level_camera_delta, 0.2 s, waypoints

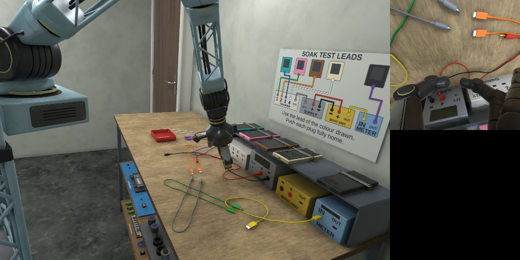R 145 414 868, 26 95 19, -17 -15 97, 19, tips 0 -23 158, 30 125 157, 0 20 160, -30 124 157. Base. Camera 489, 2 32 95, 100 -7 0

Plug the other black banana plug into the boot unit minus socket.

R486500511499517500500t500500500i500500500m500500500r500500500 B500500500
